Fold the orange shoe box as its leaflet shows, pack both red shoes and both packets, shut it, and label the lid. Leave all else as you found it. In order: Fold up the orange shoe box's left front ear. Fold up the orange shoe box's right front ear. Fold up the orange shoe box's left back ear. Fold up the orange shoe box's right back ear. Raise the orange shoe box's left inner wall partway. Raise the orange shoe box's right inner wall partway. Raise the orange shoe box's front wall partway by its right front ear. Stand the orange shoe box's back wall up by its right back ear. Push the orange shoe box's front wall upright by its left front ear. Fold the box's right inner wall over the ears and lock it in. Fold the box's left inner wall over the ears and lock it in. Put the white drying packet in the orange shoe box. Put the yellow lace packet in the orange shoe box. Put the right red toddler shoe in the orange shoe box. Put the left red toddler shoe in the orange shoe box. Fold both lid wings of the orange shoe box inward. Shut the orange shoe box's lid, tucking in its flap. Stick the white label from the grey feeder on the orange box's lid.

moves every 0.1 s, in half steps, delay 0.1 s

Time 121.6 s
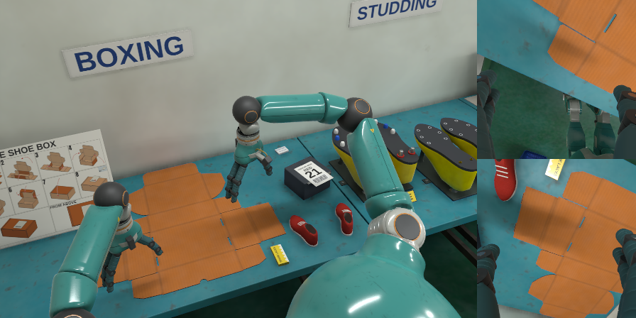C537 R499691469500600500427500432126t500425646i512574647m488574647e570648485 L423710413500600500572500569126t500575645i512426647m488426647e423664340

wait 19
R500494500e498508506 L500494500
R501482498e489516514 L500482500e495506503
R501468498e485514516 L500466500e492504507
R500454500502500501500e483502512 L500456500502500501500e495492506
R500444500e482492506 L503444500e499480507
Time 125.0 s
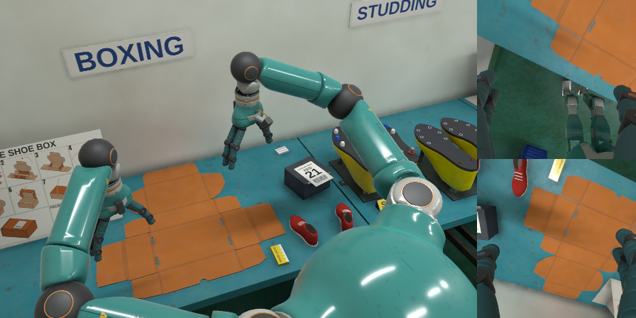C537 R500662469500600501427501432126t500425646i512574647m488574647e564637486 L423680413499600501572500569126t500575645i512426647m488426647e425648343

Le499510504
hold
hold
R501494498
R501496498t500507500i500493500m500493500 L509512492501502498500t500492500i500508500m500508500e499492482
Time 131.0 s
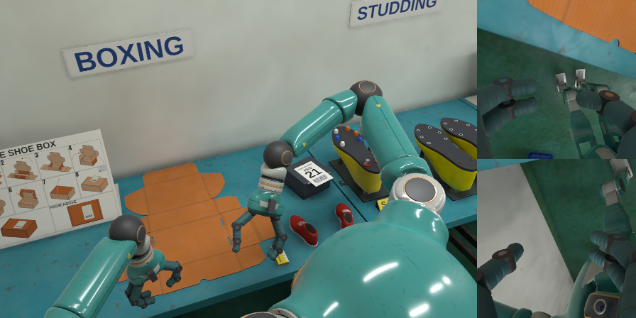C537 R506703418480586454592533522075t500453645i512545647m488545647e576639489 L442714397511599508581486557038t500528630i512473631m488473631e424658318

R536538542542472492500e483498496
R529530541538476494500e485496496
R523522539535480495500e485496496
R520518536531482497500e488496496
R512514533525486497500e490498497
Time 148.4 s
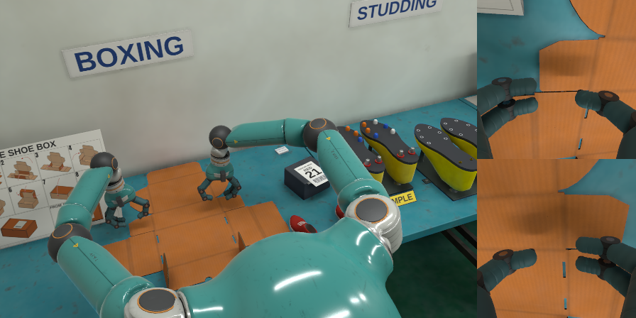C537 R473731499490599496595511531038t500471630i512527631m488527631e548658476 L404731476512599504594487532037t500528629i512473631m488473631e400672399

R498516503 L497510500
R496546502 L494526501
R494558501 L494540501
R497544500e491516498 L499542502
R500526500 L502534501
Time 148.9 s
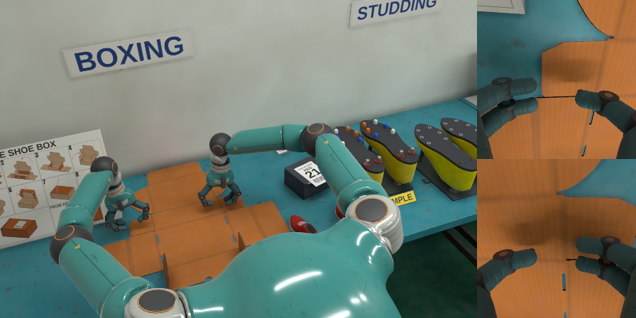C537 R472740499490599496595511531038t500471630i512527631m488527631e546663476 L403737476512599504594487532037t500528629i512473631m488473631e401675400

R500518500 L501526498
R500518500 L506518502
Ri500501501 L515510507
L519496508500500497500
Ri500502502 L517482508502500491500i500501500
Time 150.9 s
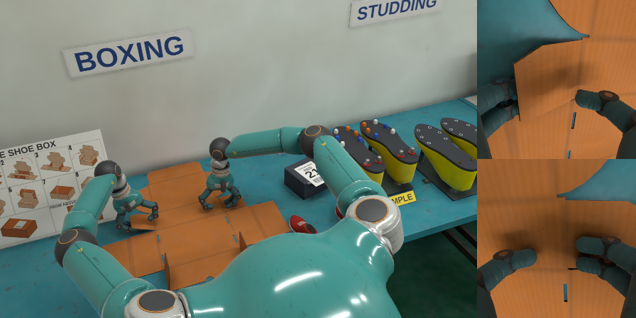C537 R473742500490600497595510530039t500471630i512527631m488527631e545663476 L412735479527596509591471531039t500528630i512472631m488472631e401676399

L543458517506500479500
L551470520504500483500i500502499
L557484522503500487500
L558500521502500491500m500502499
L555514521502500494500
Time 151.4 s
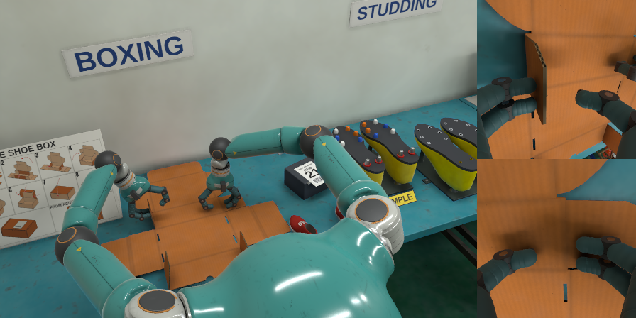C537 R473741500490600497595510530039t500471630i512527631m488527631e545663476 L426726483542590513585456529038t500528629i512473631m488473631e403676402

L549528519m500501500
L542538515500500500500m500500501
Ri500502502 L532544511499500504500i500502500m500499501
L521544509
L502536504495496509500i500499500
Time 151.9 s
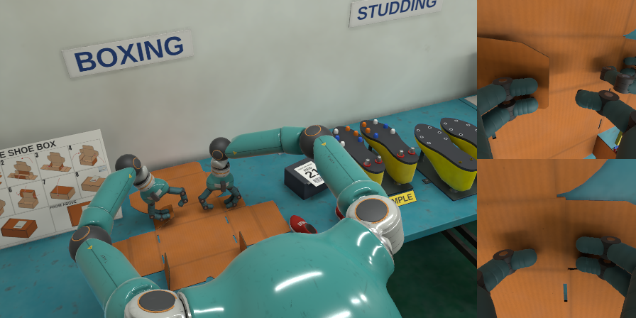C537 R473741500490600497595510530039t500471630i512527631m488527631e545663476 L438734487542590514585456529037t500528630i512474630m488473631e409681405

L470524496488490521500
L452514490485484529500m500499500
L449514490483480530500
Rm500501502 L460518496484476526500
L479522504487472520500
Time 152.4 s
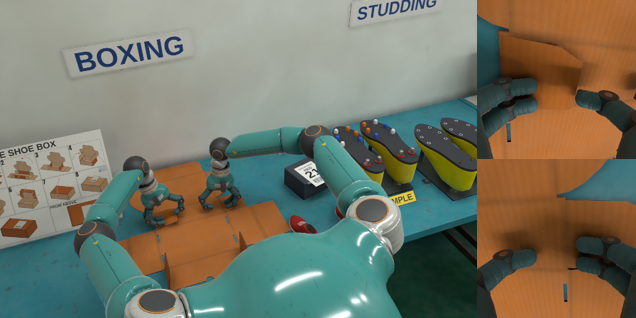C537 R473741500490600497595510531039t500471630i512527631m488527631e545663476 L428740485521598507587479544037t500528630i512473630m488474630e411677408

R500504497 L491520505492474514500
R500472497 Li500498502m500498502
R522458507 Lt500501501m500498502
R573474530499500504500i500499499m500499499 L497514500
R592500535i500498498m500499498 Lt500501502i500497502m500497502
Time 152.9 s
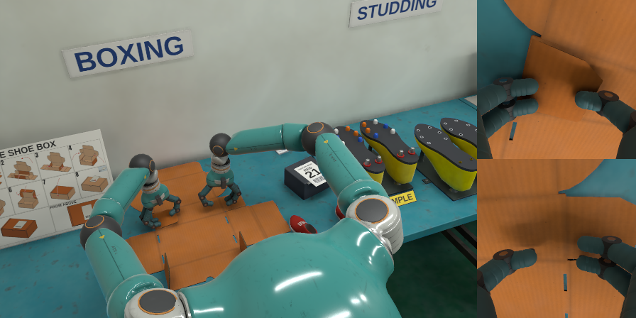C537 R476736501490599497595511531040t500471630i512529633m488528633e553660477 L426741486512599504581488557036t500527628i512475629m488474629e413676410

R557506522498500503500 Lt500501502
Li500497503m500497503
Lt500503503m500497503
Li500497503
R506508505 Li500496503m500496503
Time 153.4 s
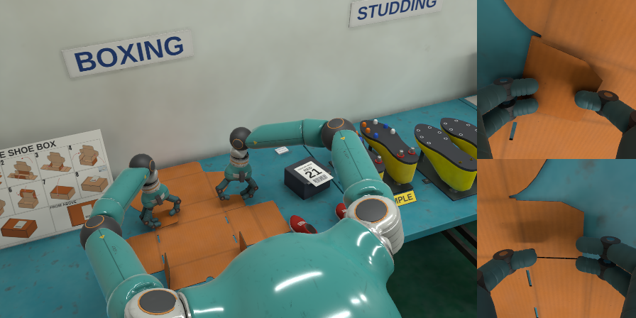C537 R487736504488599496594513531039t500471630i512527631m488527631e559660478 L426741486512599504581488557036t500527629i512475630m488474630e413676410

R518522509 Lt500503502
R521530512 L498516499498500499500i500495502
R512528507 Lm500495503
R494518501 Lt500504502
R481510495
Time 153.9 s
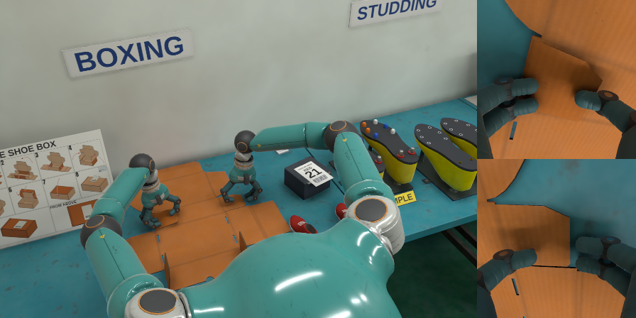C537 R490742506488599496594513531039t500471630i512527631m488527631e561663478 L426741486512599504581488557036t500527629i512474630m488474630e413676410

R478496495499500502500 Li500495503
R484480498498500506500 Lm500494503
R485464496497498513500 L500516500i500495503
R481454495496498515500i500497499m500497499
R475452493496500515500m500495499
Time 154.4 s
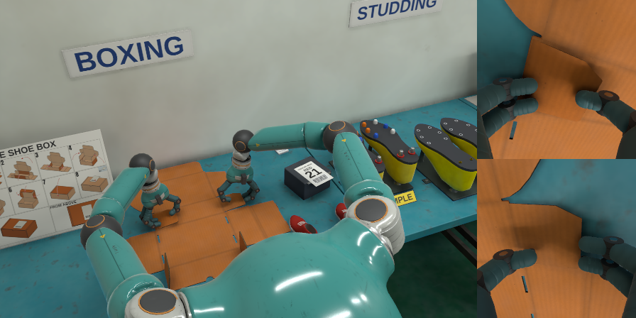C537 R487737505482598494593519531042t500471630i512531632m488531631e563661478 L426741486512599504581488557037t500528629i512473631m488473631e413676410

R468456489495500516500i500495499 Lt500504502i500495502
R484476495498500506500i500494498m500493498
R522518507505498484500i500493498
R543552517507498475500i500494499m500494499e487500500
R533564513505500484500i500499500m500499500 Lt500503502
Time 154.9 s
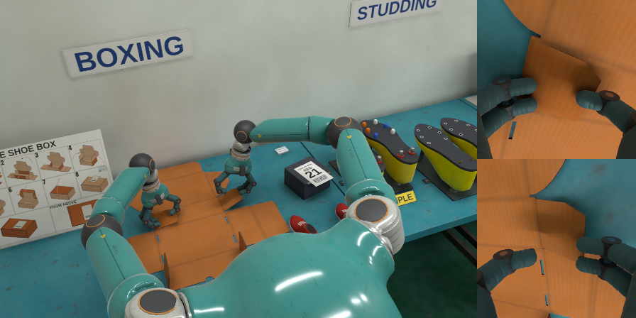C537 R487733505484599495593517531037t500471630i512525630m488525630e562659478 L426741486512599504581488557039t500529630i512473631m488473631e413676410

R503554502500500497500i500502501m500502501
R469530491497500507500 Li500496502
R452494487496500515500
R460468489495500519500
R472452493494500521500 Lt500502502
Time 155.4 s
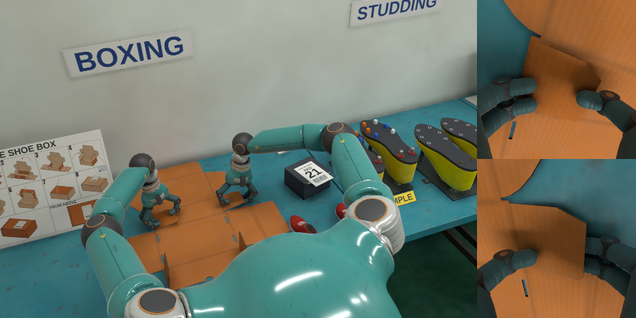C537 R483739503479597493592522531038t500471630i512527631m488527631e561663478 L426741486512599504581488557039t500529630i512472631m488473631e413676410

R473446492493500522500
R465450490491500521500 Li500497502
R454458487492500519500
R446470485495500516500
R443484482496500512500
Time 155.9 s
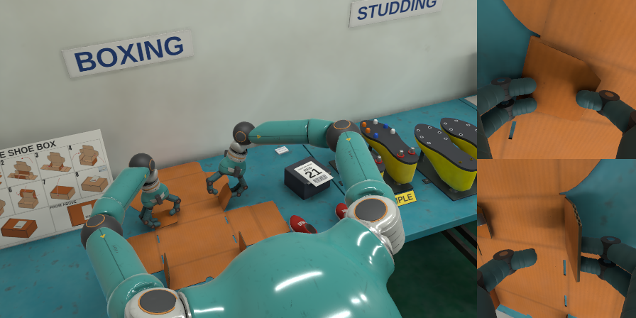C537 R472727500461591487587541529039t500471630i512527631m488527631e562662478 L426741486512599504581488557039t500528630i512472631m488472631e413676410

R440500483497500510500 Li500498502
R444514483
R450528486i500499499 Lm500496503
R456538488
R465544490500500497500
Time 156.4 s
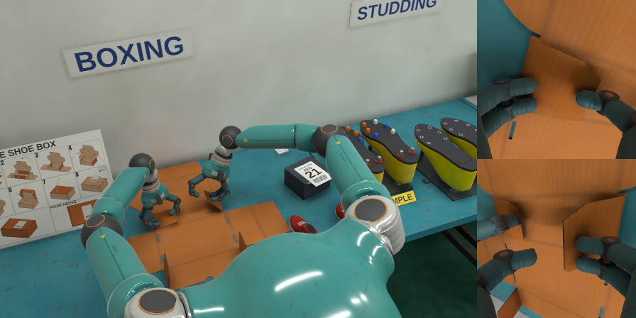C537 R459730496457589486585545529039t500471630i512527630m488527631e551666477 L426741486512599504581488557039t500528630i512472631m488473631e413676410

R475544493501500496500 Li500498502
R485536496 L493504497501504496500
R494520501 L479472494504510488500m500497502
Ri500500501 L465438493507518488500i500499501
Ri500501501 L457414493507524495500t500499499i500501499m500501499
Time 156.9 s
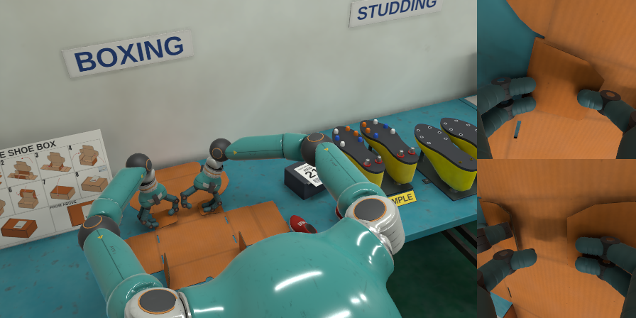C537 R454737494459590486586543529038t500471630i512526630m488526630e546669476 L422734485517598506584482551043t500530631i512471633m488470633e409674407

L453422488505526504500t500498498i500502498m500503498
L448440484503528510500
L450462463501524508500
L465482428502512501500
R506490502501502498500 L471500402501502496500
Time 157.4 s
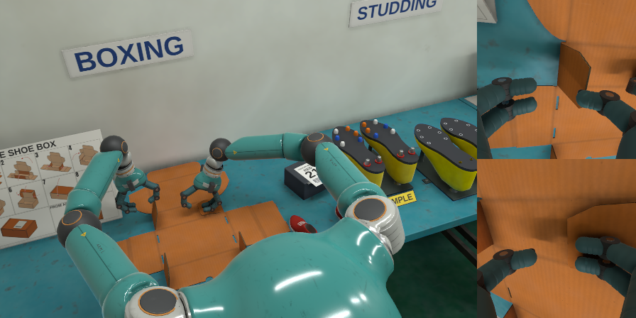C537 R454737494459590486586543529038t500471630i512526630m488526630e546669476 L410720476514599505593485532039t500529629i512473631m488473631e398666398

R519464505502500494500 L467510400
R537444512503500490500e518450507 L457522409
R558444521505500484500 L445534418497500500500
R564446510507500478500 L436542420498500503500e463500422
R549442480508500471500 L433544424498500503500
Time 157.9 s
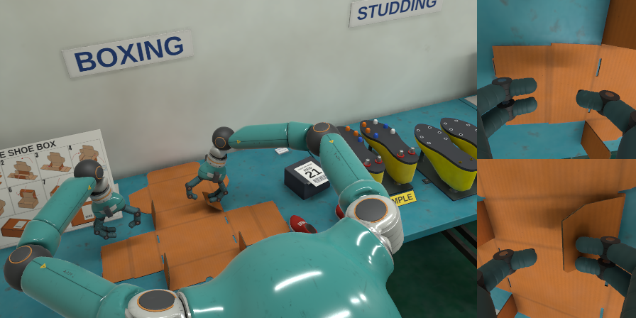C537 R464726497468594490589534530038t500471630i512527631m488527631e552658477 L399725454515599505593484532039t500529629i512473631m488473631e383667374

R523454442508500471500 L445534438498500503500
R491484408507500475500 L472518468
R477524394505500481500 L493506492
R478556393503500487500
R488558416501500493500
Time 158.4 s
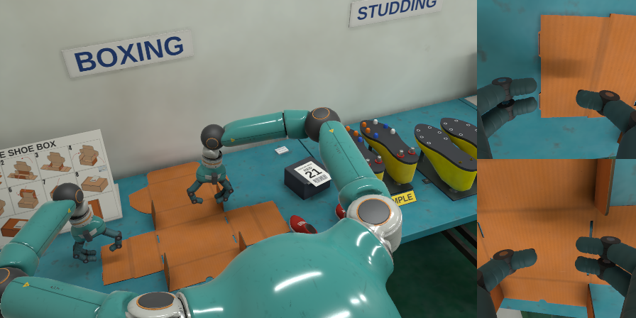C537 R466723478489599497594512531038t500471630i512527631m488527631e544650475 L390731443513599504594487533039t500529629i512473631m488473631e381667366

R495532458
R499508489500500500500
hold
hold
R499534502 L497520500
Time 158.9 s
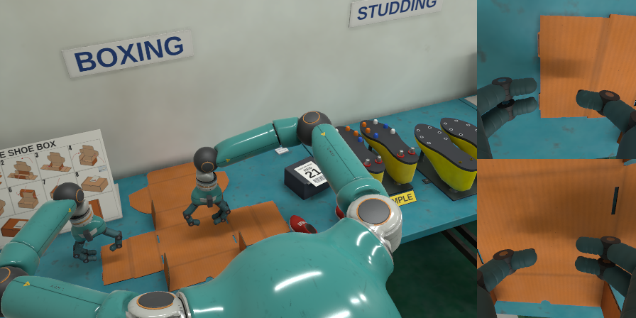C537 R465729469491600497595509531038t500471630i512527631m488527631e542652475 L390731443513599504594487533039t500529629i512473631m488473631e381667366

R500564503 L496540499
R502566501 L498548499
R499544502e491518498 L499538502
R500532500 L500530500
R500524500 L503522500
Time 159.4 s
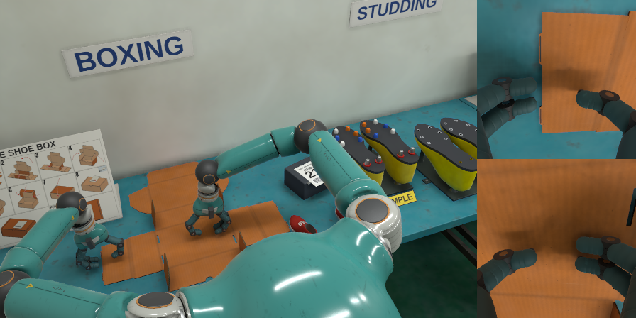C537 R465741470491600497595509531038t500471630i512527631m488527631e540658475 L390740443513599504594487533039t500529629i512473631m488473631e381672367

R501518498500498500500 L513514503
L519502508
Rm500502502 L518486509502500494500
R498514499m500502503 L515470507504500488500
Ri500501503m500502503 L517454508506500487500i500503499m500503499
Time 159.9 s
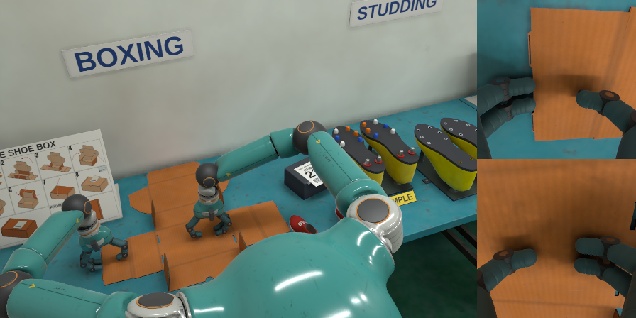C537 R465742470492600498595508531038t500471630i512526629m488526629e540658474 L393740444515599505593485533042t500529629i512470631m488470632e381672367

R498514499499500502500m500502504 L525446510505502484500i500505499m500505499
Ri500501504m500503504 L536444513507502482500i500506498m500507498
L537452514504500485500i500508498m500509498
L499500502498500506500i500510498m500510498
L454554487490502525500i500510498m500510498
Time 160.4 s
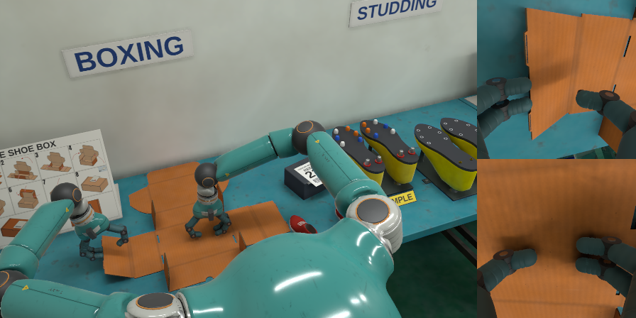C537 R465742470492600498595508531038t500471630i512527630m488527630e540658474 L396729445522597508592477533040t500528629i512471630m488471630e381668366

Rm500503504 L454576487491502521500m500508499
L478568495i500502500m500502500
Ri500502504 L517540508502500497500i500497501m500497501
L543508517505500491500i500496501
Rm500504504 L546476516506500487500i500498501m500498501
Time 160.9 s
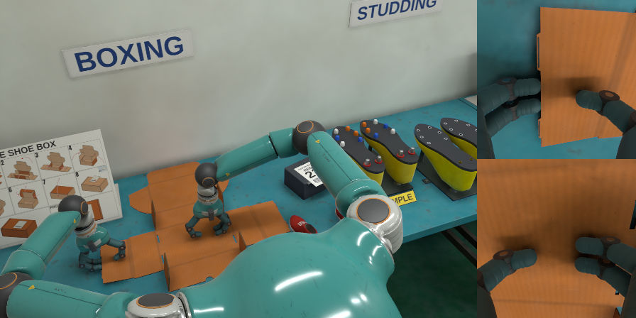C537 R465742470492600498595508531039t500471630i512527631m488527631e539658474 L393741444515599505593484533041t500528629i512470631m488470631e382673367

L546456516505500484500
L546430519507502482500m500507498
Rm500501503 L555418521506502479500i500511497m500511497
Rm500500503 L565418524507502478500i500513497m500513497e501474511
Ri500500502 L567424525506502479500i500511498m500511498
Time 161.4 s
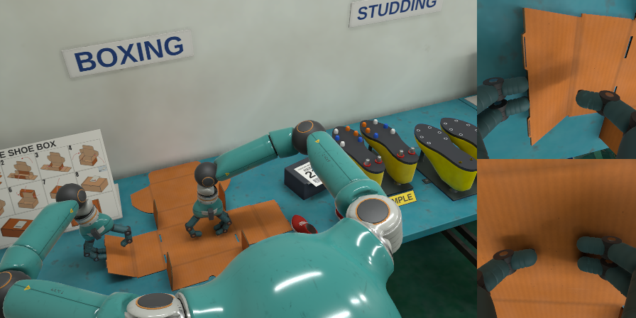C537 R465742470492600498595508531040t500471630i512528631m488529631e540658474 L402726447528595510590470532042t500528629i512470630m488470630e381668368

Rm500500503 L565428531504500483500i500507499m500507499
L567436535505500484500m500504500
L572450542504500485500i500502500
Rm500500503 L578460547504502485500m500500501
L581476549504500488500i500499501m500499501
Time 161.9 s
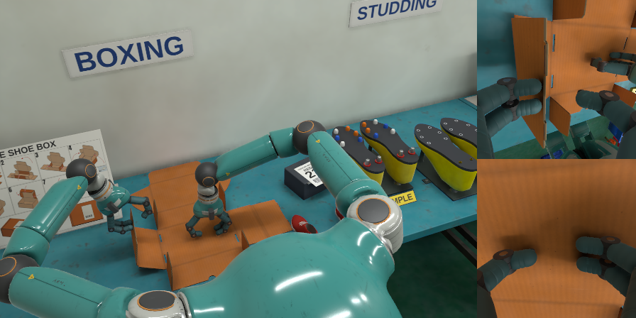C537 R466742470492600498595508531039t500471630i512527631m488528631e540658474 L422709456542590514585456530033t500528629i512478629m488478629e385666377

Ri500501502 L582490551503500490500i500498501m500498501
L582506551503500493500i500497501m500498501
Rm500499503 L576516546502500494500i500497501m500497501
L555518531i500497501
Rm500499502 L524512514499500502500m500497501
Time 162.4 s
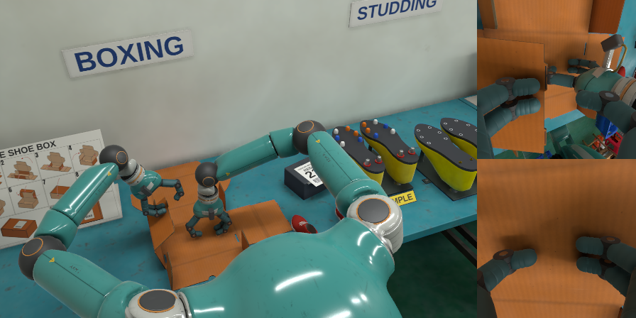C537 R466742470492600498595508531039t500471630i512527631m488528631e540658474 L444709469548586516581449528036t500528629i512475630m488475631e392669390

L473492492497500513500i500498500
Ri500501501 L430474472493500525500i500498500m500497500
L414464467489500530500
L423460472489500530500
Ri500501502m500498503 L448450476490500528500m500500501
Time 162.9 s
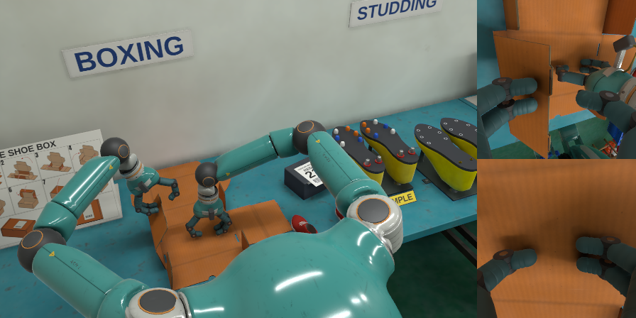C537 R466742470492600498595508531039t500471630i512527630m488528630e540658474 L431703464532594511589466531039t500528629i512472631m488472631e390660388

R498512496 L473450479492500527500i500501500m500501500
R498486496 L510490497494500521500
R504458501 L540534517494500513500e527496540
R541446535i500500499m500499500 L553558527494500511500
R586456566m500500498 L548560526497500510500
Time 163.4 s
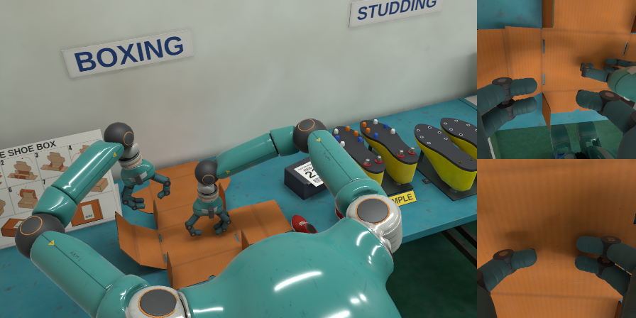C537 R466736471491600498594509532039t500471630i512528632m488526633e545654476 L431701463514599504593485533038t500528629i512473631m488473631e395656394

R614478576499500502500i500499499m500501498 L541568522
R621494566e619488505 L528572520500500503500
R625502559498500503500m500501499e618492497 L516578518
R626504557e614496489 L513580518
R629510557499500502500e607500481 L513582516
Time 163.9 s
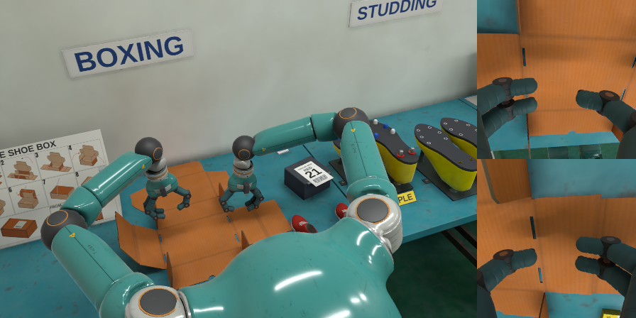C537 R501732490489599496594512531038t500471630i512527631m488527631e576651476 L439722469510599503594490533038t500528629i512473630m488473631e401665401

R620506552499500502500e594494475 L513574516500500500500
R575504531499500502500 L508548509
R525504510
L497500500
hold
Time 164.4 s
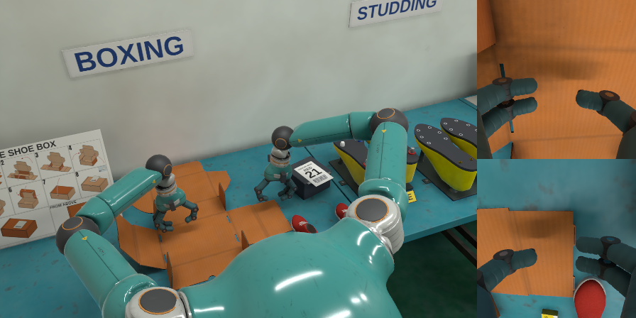C537 R518733497487599495594513531039t500471630i512527631m488527631e590651473 L441733471510600503594490533038t500528629i512473630m488473631e403670403

hold
hold
hold
hold
hold
R507512503 L507524503
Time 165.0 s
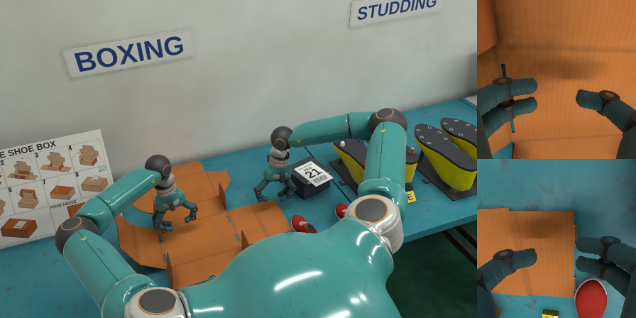C537 R518733497488599495594513531039t500471630i512527631m488527631e590651473 L441732471510599503594490533038t500528629i512473630m488473631e403670402

R512524507 L513544506
R511534506 L512546504
R503536502 L504534501
R500532500 L500528500
R496522499 L500524500
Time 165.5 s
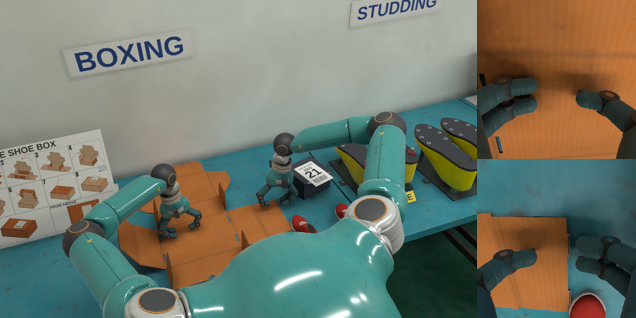C537 R519741498488599495594513531039t500471630i512527631m488527631e589654473 L443742472509600503594490533038t500528629i512474630m488473630e405675404

R488512496 L500520500i500499501
R481502495
R481484495499498504500
R484466498497500510500 Li500497503m500498503
R483454496496500515500i500497499 Lm500498504
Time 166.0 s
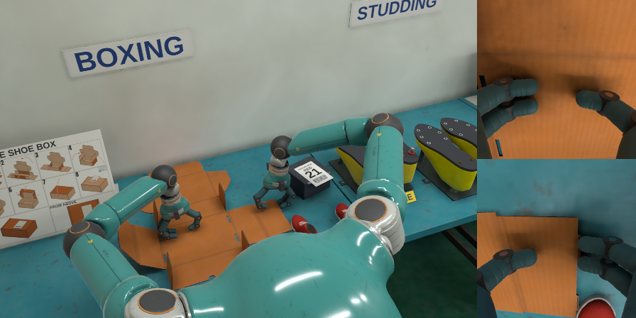C537 R517739497485599495594516531042t500471630i512530632m488531631e589654473 L443742472508600503594491533037t500528629i512474628m488474628e405675404

R477448494495500516500m500496499 L503518500500500497500i500497504
R465444490493498518500i500494498m500494499 Li500497504m500498504
R463452491494498513500i500493498m500492499 Li500497504m500498504
R502500504502500494500i500491497m500491498 Li500497504m500498504
R545552518507500475500i500491497m500491498e489500504 Lm500498504
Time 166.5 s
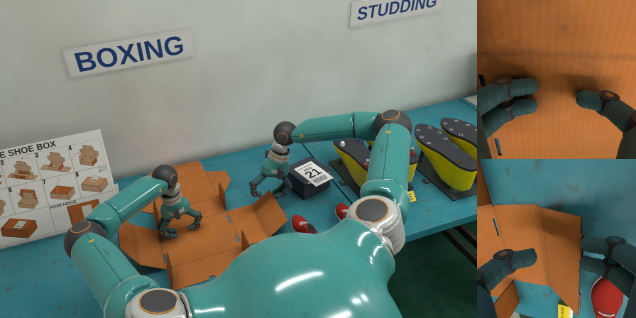C537 R514729496478597492592523530040t500471630i512528630m488529631e592651472 L443742472508600503594492533037t500528629i512474630m488473629e405675404

R545574518507500478500i500494498m500493498
R520566511503500493500i500500501m500499500 Li500496504m500497505
R484542495499500504500i500503502m500503501 Li500495504
R454508487497500510500
R450476486496500512500 Li500495504
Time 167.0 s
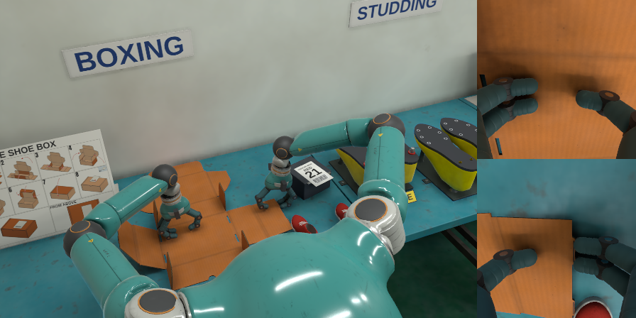C537 R517742497485599495594516531042t500471630i512530631m488531631e588655474 L443742472508600503594492533038t500528629i512473630m488473630e406675404

R451454484495498516500
R450430486495498519500i500491498m500491498
R443414482494498521500i500487497m500487497
R435414479492498519500i500485497m500485497
R430424475492498519500i500485497m500485497e486478502 Li500500503m500500503
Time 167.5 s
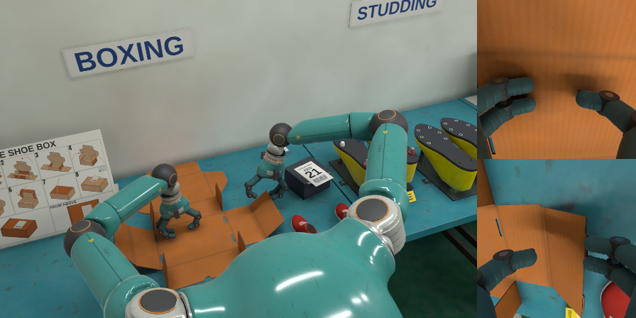C537 R505723493471595490590531530041t500471630i512529630m488530630e589651473 L442741472507600503594492533040t500528629i512470631m488471631e406675404

R430432472493500518500i500490498m500490498e479480504 Li500501503m500500503
R431436468495500516500e476482504 Lm500500503
R427448460495500516500i500498500m500498500e469488506
R423460456494500513500i500500501e463494508 Li500501503m500500503
R417476454496500512500i500501500m500505501e450498511 L507522498
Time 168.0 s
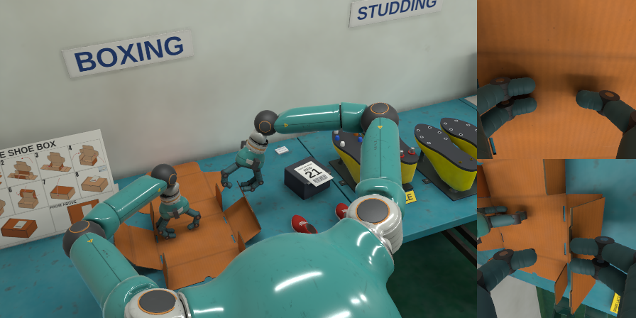C537 R483707482457589485584546528033t500471630i512522629m488521629e581647474 L442741472507600503594492533039t500528629i512471631m488472631e405675404

R414490454497500510500i500502501m500506502e443498511
R417504454497500507500i500503501 Li500502502
R423514459498500506500i500504501m500503501
R444518473i500504501
R475510493500500500500 Li500502502
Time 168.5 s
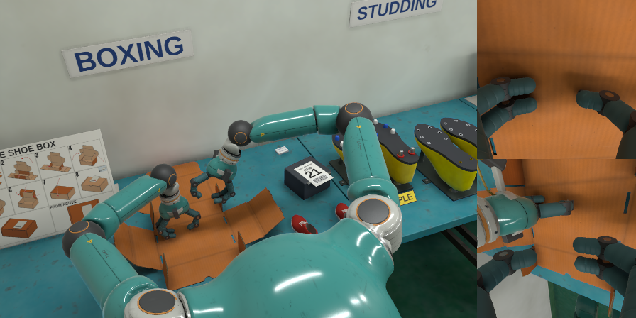C537 R464709471452587484582550528037t500471630i512525630m488526631e566648477 L442741472507600503594492533039t500528629i512472631m488473631e405675404

R525492517504500488500
R568474534507500475500t500506500i500496500m500496500
R585462537508500471500t500507500i500495500m500495500 Li500503502
R582460529509500469500i500495500m500495500e526452487
R563454514511500470500i500496500m500496500 Lm500500502
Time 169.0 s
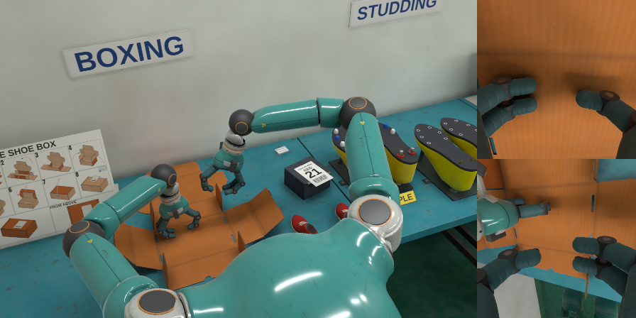C537 R480702478470595490590531530028t500477630i512522631m488522631e571640475 L442741472507600503594492533038t500528629i512473631m488472631e405675404

R544452497511500473500t500499499i500499499m500499499 L507518498
R532486459515500481500t500505497i500494498m500494498 L507492498
R527526424520502488500t500501500i500499500m500499500 L510468490
R527546409525502492500t500505498i500495499m500495499 L520466452i500499500
R524548406526502493500t500501501i500500501m500500501e472478493 L530484411i500499498m500501498
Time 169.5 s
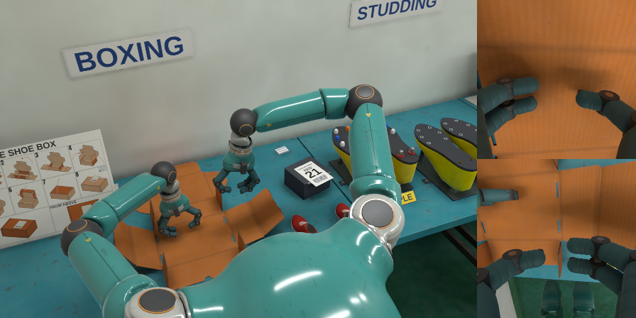C537 R491703463486599509594510532019t500481628i512517630m488517630e571632472 L446736465509600503594491533038t500528629i512474632m488472633e402672402

R520556414528502494500t500503499i500497499m500497499e454484497 L521500429
R518560430531502497500t500499501i500501501m500501501e436490497 L507502475
R516568451537504502500t500499501 L501504498
R512566466540504504500
R503540480526502503500
